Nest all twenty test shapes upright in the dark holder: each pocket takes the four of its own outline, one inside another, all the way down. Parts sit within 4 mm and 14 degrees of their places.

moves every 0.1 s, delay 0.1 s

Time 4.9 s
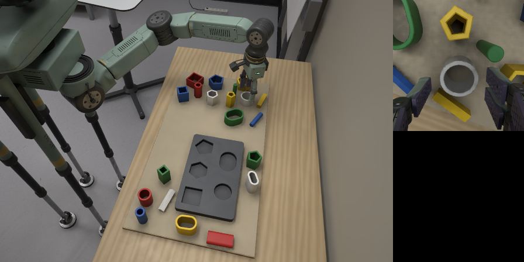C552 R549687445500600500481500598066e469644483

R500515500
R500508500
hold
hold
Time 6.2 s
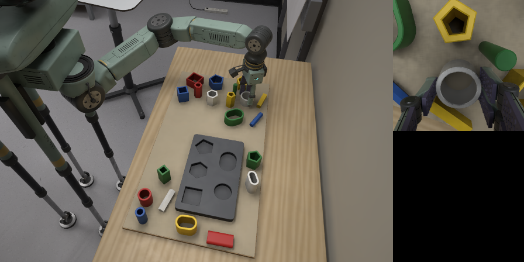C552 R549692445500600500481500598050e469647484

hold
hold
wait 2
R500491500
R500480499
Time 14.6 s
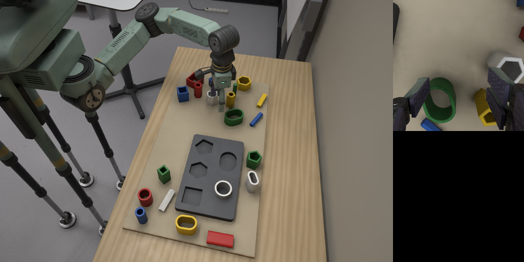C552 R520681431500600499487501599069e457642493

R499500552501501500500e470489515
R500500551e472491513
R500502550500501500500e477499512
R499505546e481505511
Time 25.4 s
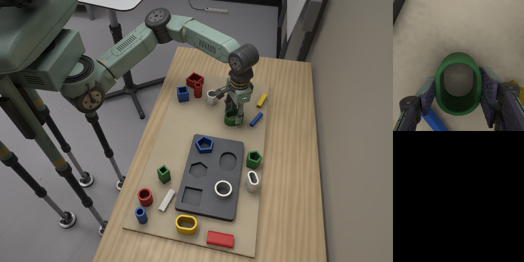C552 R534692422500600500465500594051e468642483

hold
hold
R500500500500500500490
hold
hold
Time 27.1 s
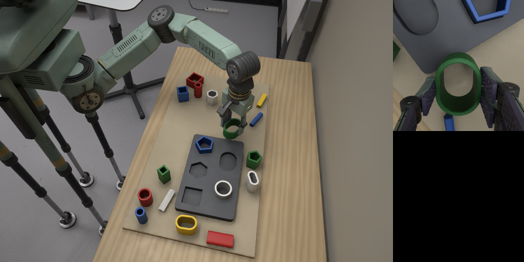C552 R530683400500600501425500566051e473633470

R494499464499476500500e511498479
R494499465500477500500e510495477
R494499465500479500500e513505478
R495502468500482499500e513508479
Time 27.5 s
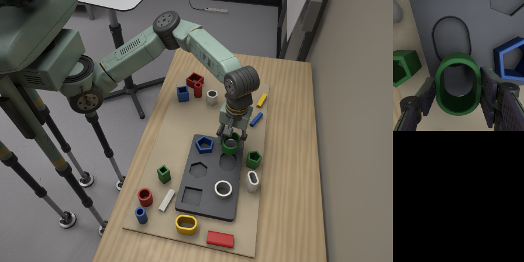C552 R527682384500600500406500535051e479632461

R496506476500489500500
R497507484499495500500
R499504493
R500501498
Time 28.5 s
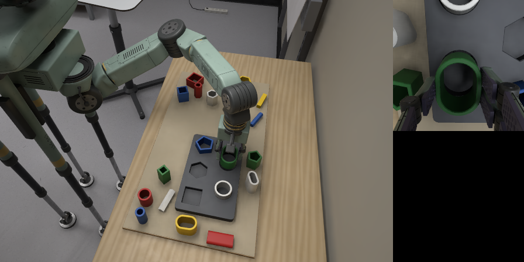C552 R526685374500600500402500521051e483635453

R500505500
R500506500
R500506500
R500506500
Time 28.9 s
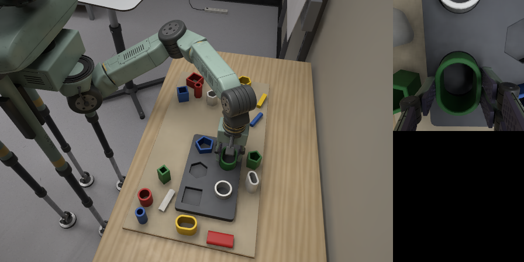C552 R525687374500600501402500521051e483636453

R500505500
R500505500
R500505500
hold
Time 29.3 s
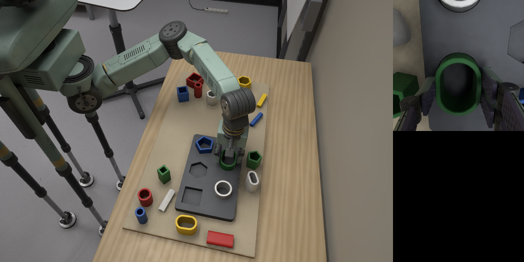C552 R525690374500600501402500521051e484637454

R500501500
hold
hold
R500501500500500500513
hold
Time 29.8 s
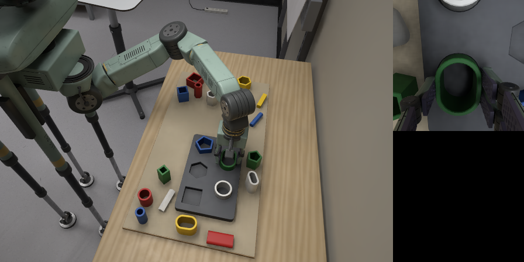C552 R525691374500600500402500521053e484637454

hold
hold
hold
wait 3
R500491500500500500503
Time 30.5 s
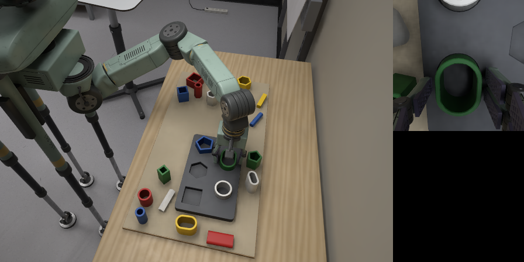C552 R525691374500600501402500521064e484637454

R500481501500500500503
R500470503500500499503
R502464508
R505468520500499500500
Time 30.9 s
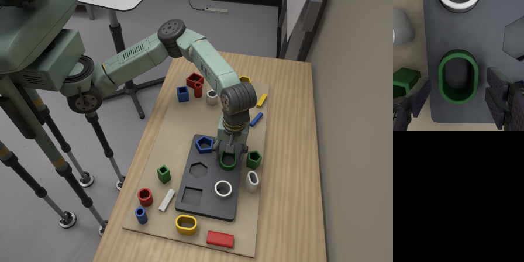C552 R526683375501600500402500521067e482634453

R508478534500497501500
R510489544500495501500
R511495549500494500500
R511499549500495500500
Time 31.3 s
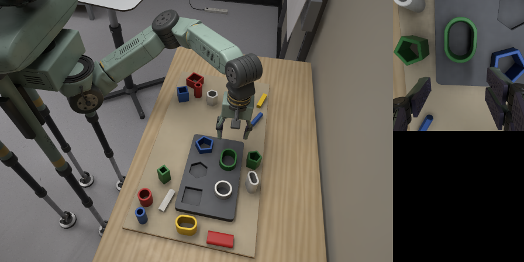C552 R529673389500600500401500516067e478630461

R512500551501494500500
R512501551501494500500
R512500551500494500500
R511500549500494500500
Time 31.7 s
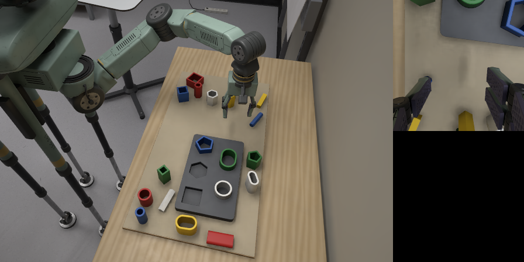C552 R534672411500600500400500508067e472632472

R512500550500494500500
R512500550501494500500
R512500550501494500500
R511500549500495500500
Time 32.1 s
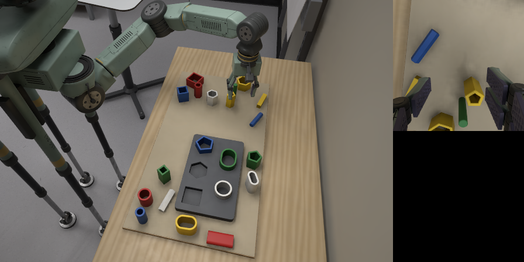C552 R540672433500600500400500499067e466633480

R512501551500494500500
R512503550500494500500
R511506548501495500500
R509516540501496499500
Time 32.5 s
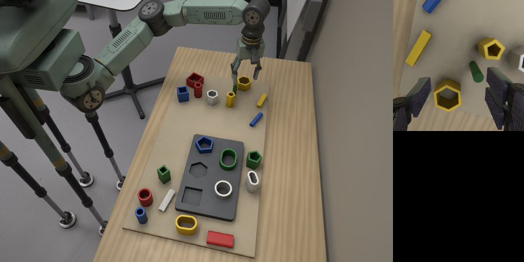C552 R545673454500600499400500490067e463636485

R507524528
R504524515
R501519505
R500511501501499500500
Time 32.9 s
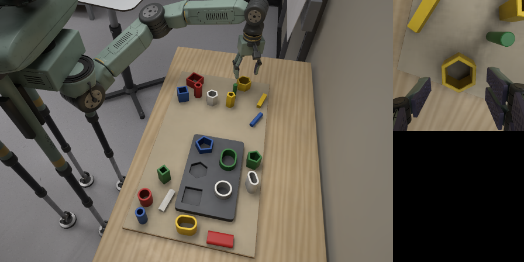C552 R548681467500600500401500487067e462640488

hold
R500500499500500500500
hold
R500501500
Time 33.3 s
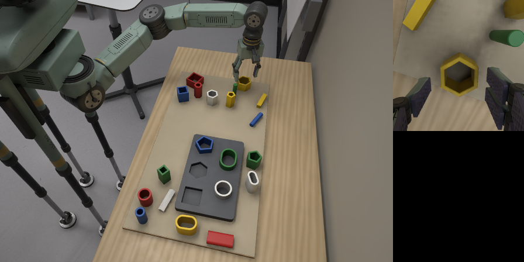C552 R548684467500600500401500486067e462641488

R500509499
R499517499
R499518499499500500500
R500515500
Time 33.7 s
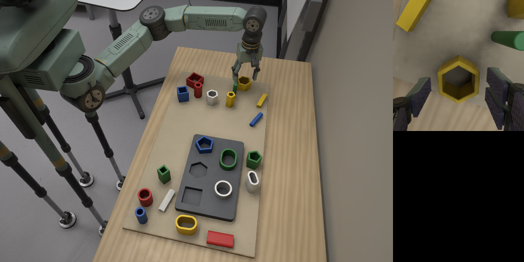C552 R548689467500600500401500486067e462643489

R500509500
hold
hold
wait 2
R500500500500500500477
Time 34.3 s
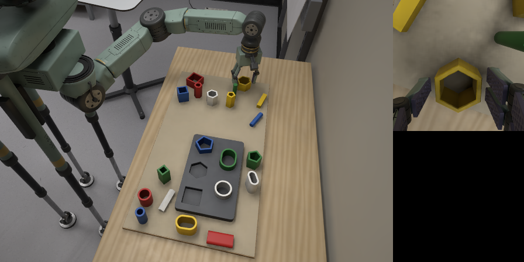C552 R548692467500600499401500486067e462645491

hold
hold
hold
hold
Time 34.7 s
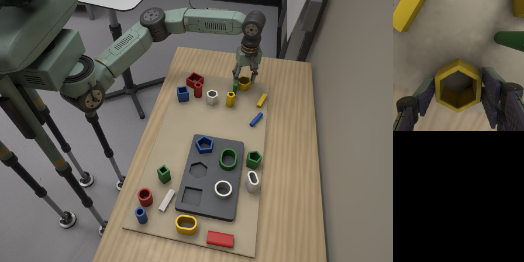C552 R548692467500600499401500486052e462645491

hold
hold
hold
R500500500500500500490
hold
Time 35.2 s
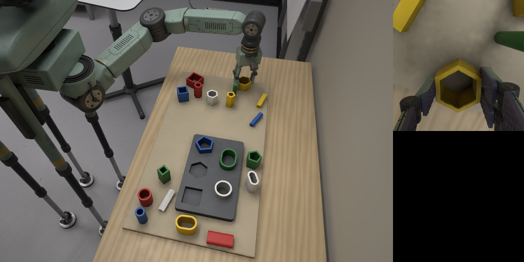C552 R548692467500600499401500486051e462645491

hold
hold
hold
R500491500
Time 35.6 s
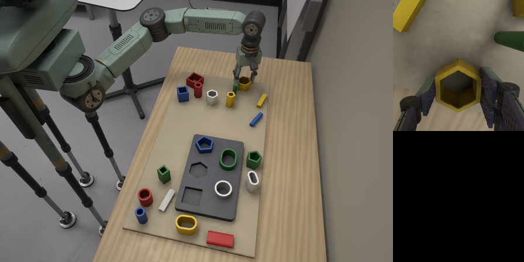C552 R548692467500600499401500486051e462645491

R501480500
R500467499
R499460497
R495462488
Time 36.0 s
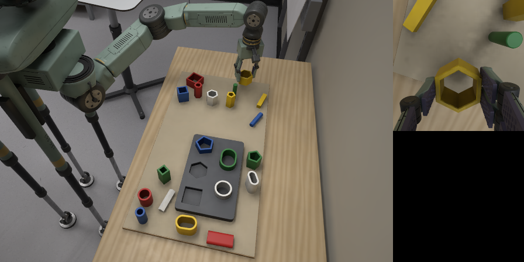C552 R548682467500600499401500486051e462642489

R490469478500501501500
R485480465501503501500
R481491457500504500500
R479497454500505500500
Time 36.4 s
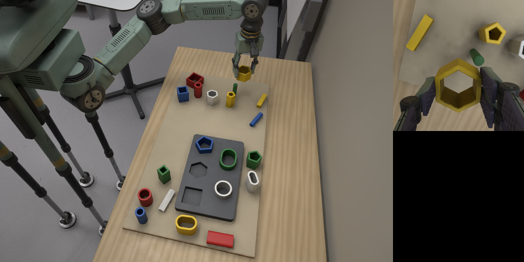C552 R543670455500600500401500489051e462634485

R478500453499505501500
R479500452499505501500
R480500453499505501500
R479500452499506500500
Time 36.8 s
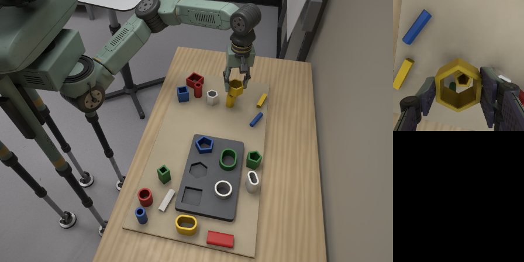C552 R533670435500600500400500496051e461632485

R479500453499505500500
R479500452500505500500e507492487
R479500453500505501500e509492484
R479500452499505501500e511493483
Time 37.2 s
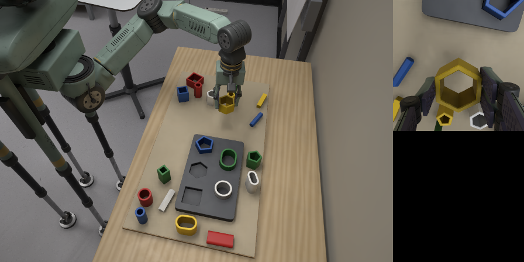C552 R524670414500600500400500504051e464629480

R479500453499505500500
R479500452499506500500e518503479
R479500452499506501500e522510477
R480501454500505501500e519504474
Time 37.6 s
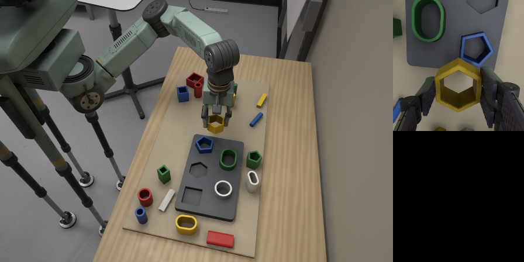C552 R514670393500600500401500513051e470628471

R479501453500505500500e516498471
R479505455500504500500
R481511458499503500500
R486522469499502500500
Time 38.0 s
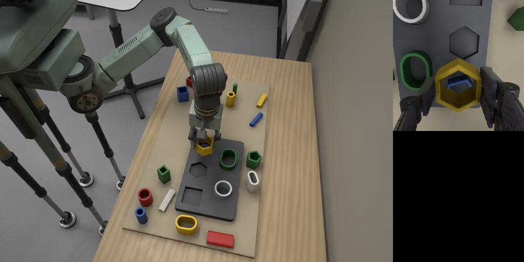C552 R505671373499600500402499519051e477628459

R491530481499502500500
R497528492
R500519498
R500510501
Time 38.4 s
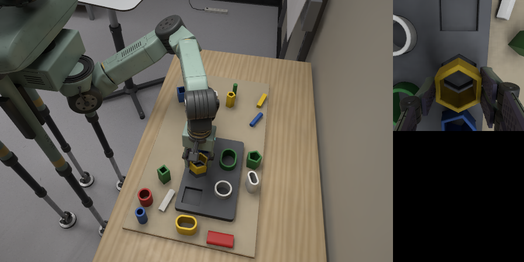C552 R501684366499600500402500521051e482632454

hold
hold
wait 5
R500501500
R500503500
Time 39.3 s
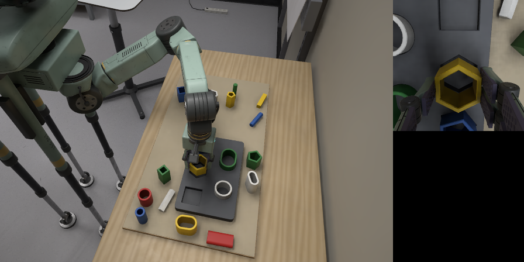C552 R501684366500600499402500521051e482633454

R500505500501500499500
R500506500
R499506500
R500505500
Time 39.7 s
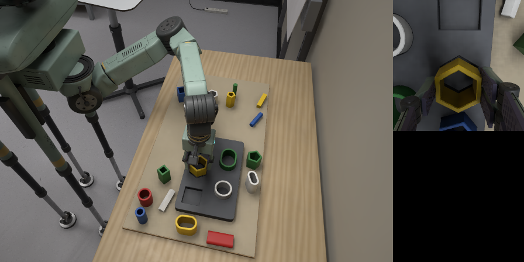C552 R501687366500600500402500521051e482633454

R500505500
R500506500
R500506500
R500506500
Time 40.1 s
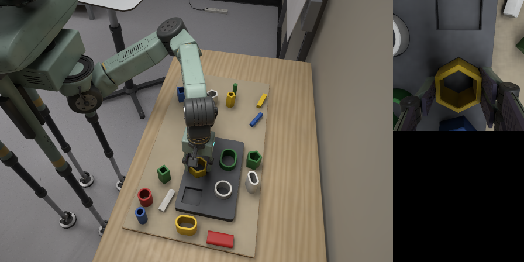C552 R501689366500600500402500521051e482634454

R500505500
hold
hold
R500500500500500500513
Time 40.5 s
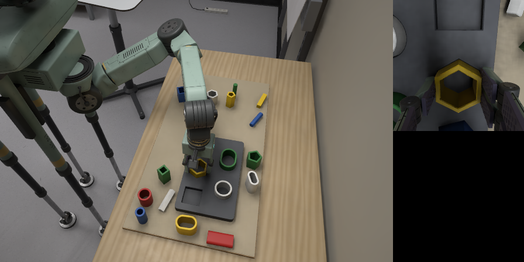C552 R501691366500600500402500521051e483635454

hold
hold
hold
hold
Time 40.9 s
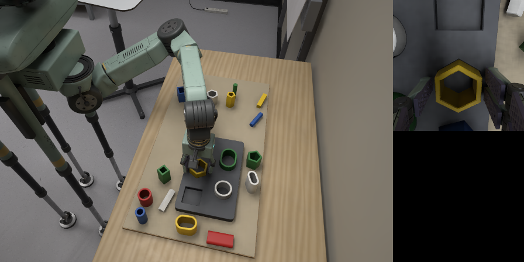C552 R501691366500600500402500521064e483635454

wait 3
R500491500500500500503
R500481502500500500503
R500473508
R500470517500501500500
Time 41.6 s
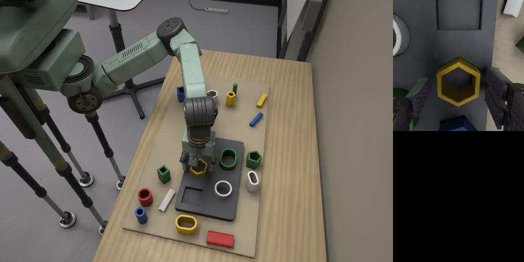C552 R501687366500600500402500521067e482633454

R499477531500503500500
R498487544500505500500
R497494551500506501500
R498499551500506501500
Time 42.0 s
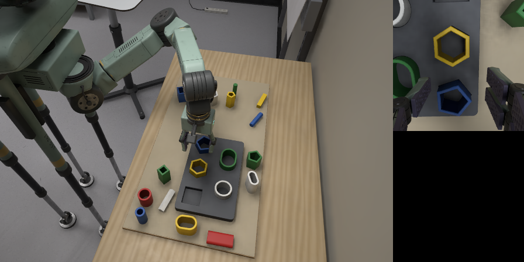C552 R501676382501600499404501527067e473632470

R498501551501507501500
R498501552501507501500
R498500552500506500500
R498500552501506500500e469510533
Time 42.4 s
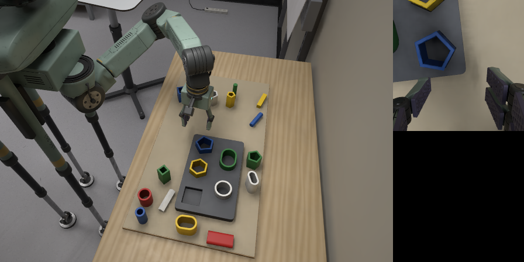C552 R500676402500600499406500535067e465637483

R498501552501506501500e463499529
R498501551501507501500e462500527
R498500553501507500500e460498524
R498500553500506500500e460498521
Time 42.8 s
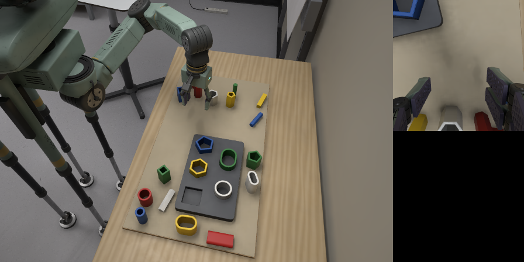C552 R500676425500600499410500544067e450639497

R498500551500506500500e463501518
R498501551501507500500e464497513
R498501552501506501500e467499511
R498502551501506501500e471504510
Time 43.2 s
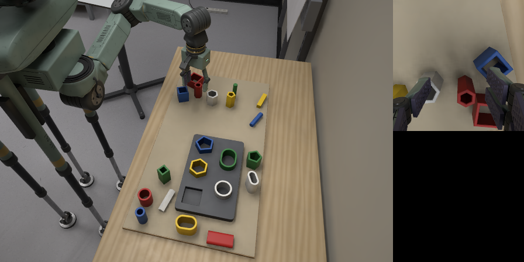C552 R499677451500600499416500554067e430639507

R498509548501505500500e471499507
R498515541501503500500e475500506
R499517525e486506505
R500517510e494509504
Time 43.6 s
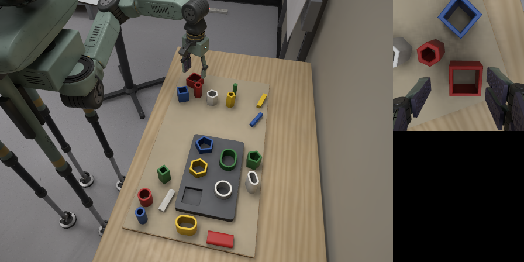C552 R498680469499600500419500559067e421640509

R500511503e498505502
hold
hold
hold
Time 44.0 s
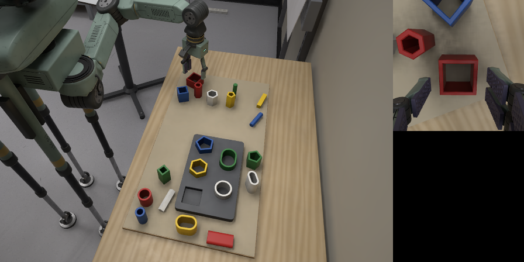C552 R499685472499600500419500559067e419642510

R500508499500501499500
R500516498
R500518499
R500515500
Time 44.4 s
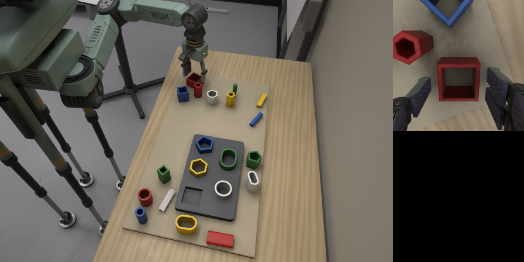C552 R499689471500600500420500560067e419644511

R500508500
hold
hold
R500500500500500500476
hold
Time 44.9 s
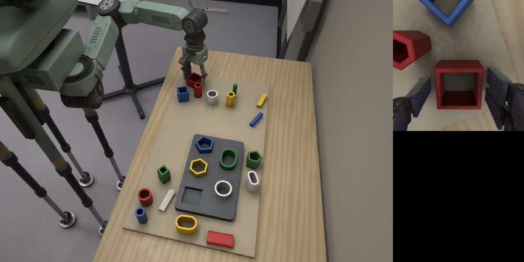C552 R499692471500600500420500560067e419646511

hold
hold
hold
hold
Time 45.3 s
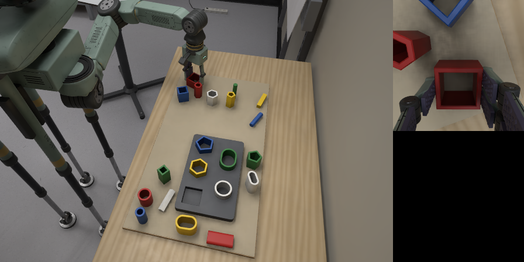C552 R498692471500600500420500560051e419646511

hold
hold
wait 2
R500490500500500500490
R500479500
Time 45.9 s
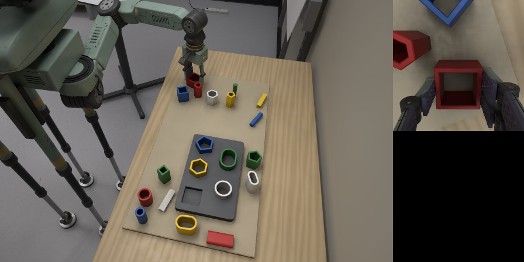C552 R498692471500600500420500560051e419646512

R500466500
R500457497
R500458488500499500500
R500468476
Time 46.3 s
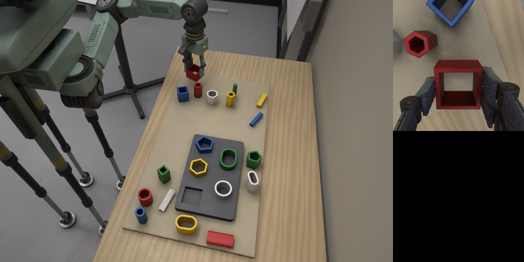C552 R499678471500600500420500560051e420639509

R500479461500498500500
R500490451500496501500
R500497447500495501500e529494489
R501499446499494500500e531497488
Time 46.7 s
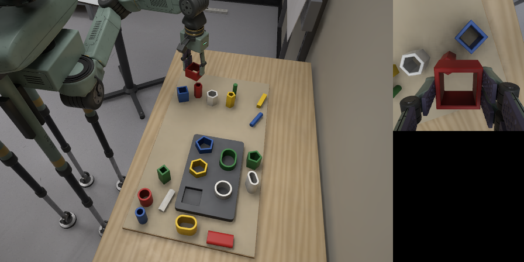C552 R498668455500600501418500557051e427631504

R500500446499494500500
R500500446499494500500
R500500446499494500500e535497481
R500500446499495500500e538499478
